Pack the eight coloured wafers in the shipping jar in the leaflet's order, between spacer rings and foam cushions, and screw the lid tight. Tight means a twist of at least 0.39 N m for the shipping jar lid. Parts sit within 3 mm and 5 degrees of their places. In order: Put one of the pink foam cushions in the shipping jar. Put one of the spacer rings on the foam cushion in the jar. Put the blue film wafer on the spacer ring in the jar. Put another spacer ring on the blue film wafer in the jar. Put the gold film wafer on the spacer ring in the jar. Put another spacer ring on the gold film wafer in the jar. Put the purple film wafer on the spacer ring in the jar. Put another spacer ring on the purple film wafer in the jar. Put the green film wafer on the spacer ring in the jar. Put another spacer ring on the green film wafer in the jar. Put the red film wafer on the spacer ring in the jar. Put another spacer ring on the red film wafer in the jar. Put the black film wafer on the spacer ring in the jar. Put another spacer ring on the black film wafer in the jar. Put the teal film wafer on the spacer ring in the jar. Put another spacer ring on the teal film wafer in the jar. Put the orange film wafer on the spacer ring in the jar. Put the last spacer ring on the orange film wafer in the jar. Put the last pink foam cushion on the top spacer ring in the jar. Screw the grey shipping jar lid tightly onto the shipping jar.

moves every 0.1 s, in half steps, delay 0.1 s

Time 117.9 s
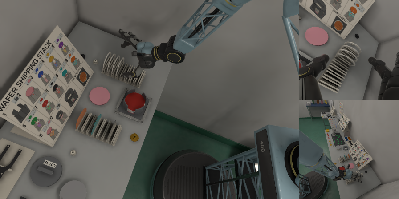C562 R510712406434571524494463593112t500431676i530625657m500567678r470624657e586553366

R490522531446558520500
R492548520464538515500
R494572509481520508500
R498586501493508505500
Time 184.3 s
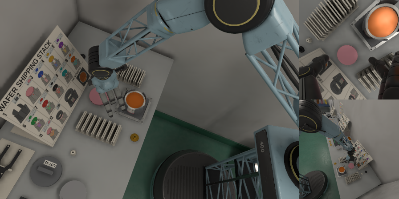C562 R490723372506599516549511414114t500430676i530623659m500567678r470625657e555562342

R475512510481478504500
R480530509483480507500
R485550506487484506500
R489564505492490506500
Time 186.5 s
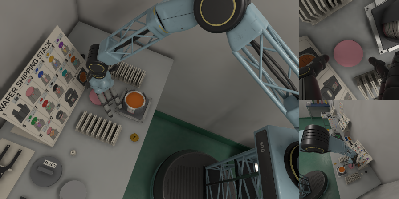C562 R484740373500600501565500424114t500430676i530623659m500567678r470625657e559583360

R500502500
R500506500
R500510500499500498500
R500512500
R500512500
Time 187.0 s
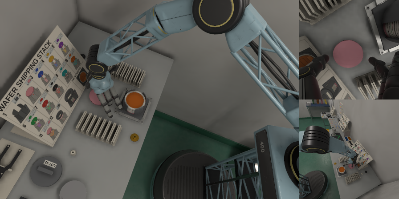C562 R484741373501600500565500424114t500430676i530623659m500567678r470625657e559584360

R500512500498500501500
R500512500
R501512502
R500512500
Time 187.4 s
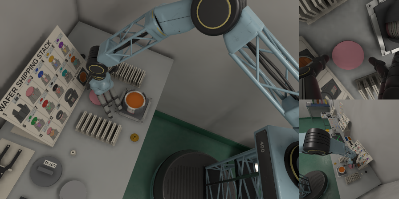C562 R484744373500600499565499424114t500430676i530623659m500567678r470625657e559587361

R502510499
R502510499
R500512500
R500512500
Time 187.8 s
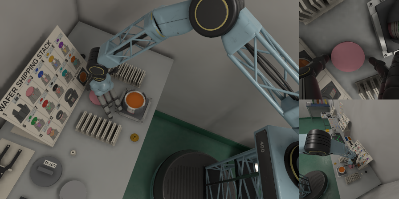C562 R484746373500600499565499424114t500430676i530623659m500568678r470625657e558588361

R500500500
hold
hold
hold
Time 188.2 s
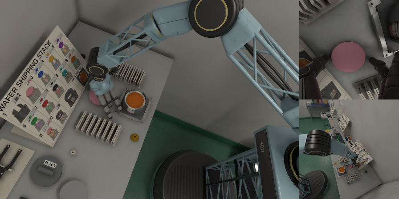C562 R484746373501600499565499424114t500430676i530623659m500568678r470625657e558589361

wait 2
R500502500t500503500i500502498m500498500
R499504498t500506500m500494500
Rt500509500m500491500
R502504499t500511500m500487500
Rt500510500m500487500
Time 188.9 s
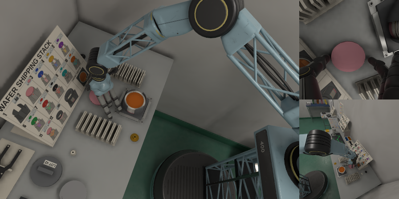C562 R484746373500600499565499424106t500434676i530622660m500564678r470625657e558589361

Rt500508500m500487500
R500506500t500507500m500489500
Rt500497501i500502498m500495501
Rt500500501i500499501m500491501r500496503
R500502500t500501501i500494505m500489501r500491507
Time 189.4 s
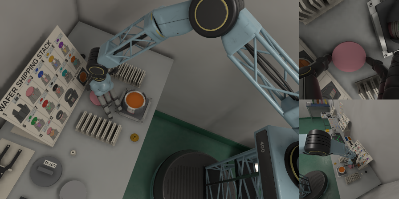C562 R484746373500600499565499424096t500438676i530621660m500558677r470625657e558589361

R500492500t500506500i500492506m500487500
R500476500503502501500i500491507r500492506
R509448499503510501500t500508500i500492506r500492506
R523426494501522502500i500492505r500492505
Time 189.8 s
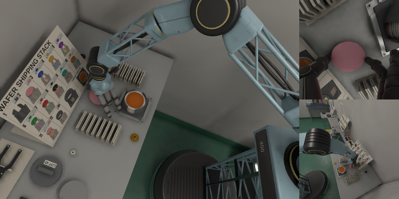C562 R484743373500600500564500423094t500438676i530613667m500555678r470615665e559587361

R551416489500542500500t500507500i500496502r500492505
R576416484500556500500i500498501r500492505
R599420479500566500500i500495503r500492505
R615430477499570498500i500493504r500492505
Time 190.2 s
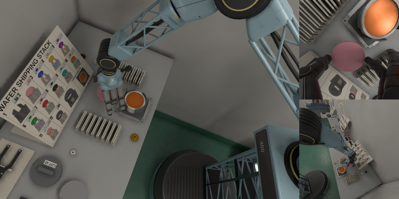C562 R496726370499600501536501407094t500438676i530607670m500555678r470605671e564567357

R618454478499570498500
R612478479499568498500
R591502481498562497500i500497501
R564516488498554497500
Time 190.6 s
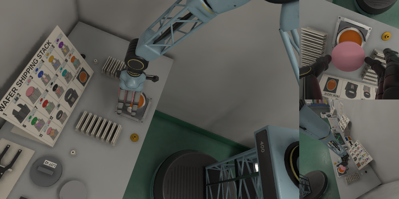C562 R519718366499600501487501401094t500438676i530600674m500555678r470598675e571547348

R534524494499534498500i500497501
R513522498i500496501
R503514498499502498500
hold
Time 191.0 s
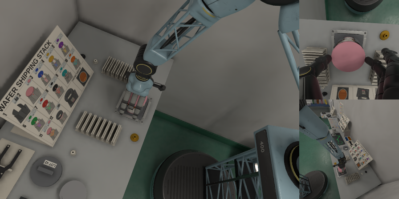C562 R526722364500600501467500406094t500438676i530595676m500555678r470598675e570546346

hold
hold
R498502501
R499506503
R499512503
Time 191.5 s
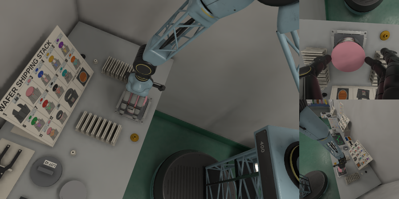C562 R526723364500600500467500406094t500438676i530594676m500555678r470598675e570547347

R500518500
R499524498
R500528500
R500524500
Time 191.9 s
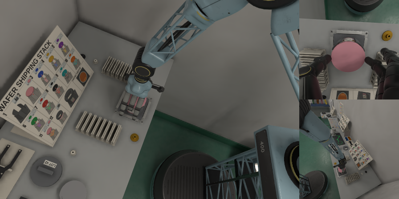C562 R526727365501600500467500406094t500438676i530594676m500555678r470598675e568550348

R500518500
R500508500
hold
hold
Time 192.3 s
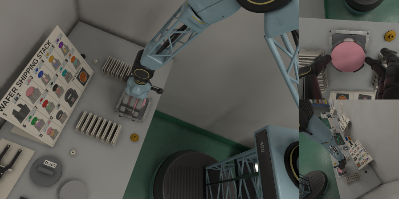C562 R526730365500600500467500406094t500438676i530594676m500555678r470598675e566553348

Rt500504501m500492500r500499500
Rt500495503i500499501m500500502r500498501
Rt500486503i500497501m500516503r500495501
Rt500475501i500496502m500532501r500494502
Rt500475498m500527499r500495502
